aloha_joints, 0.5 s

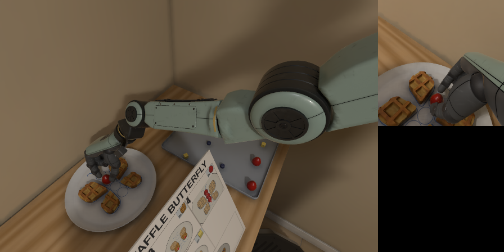R joints -31 38 30 39 -40 -31, 597 460 39, -24 24 -94, 71 71 0, 14, tips 20 34 149, 20 80 151, 8 53 82, -13 49 74. Torso joints 839. Base. Camera 217 390 593, 57 -36 -74, -52 -85 2
[-0.549, 0.668, 0.525, 0.679, -0.707, -0.538, 0.12, 0.020, 0.034, 0.149, 0.020, 0.080, 0.151, 0.008, 0.053, 0.082, -0.013, 0.049, 0.074, 0.839, 0.000, 0.000, 0.000]

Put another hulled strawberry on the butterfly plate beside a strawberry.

[-0.544, 0.615, 0.686, 0.616, -0.800, -0.458, 0.12, 0.020, 0.034, 0.149, 0.020, 0.080, 0.150, 0.008, 0.052, 0.087, -0.013, 0.049, 0.079, 0.839, 0.000, 0.000, 0.000]
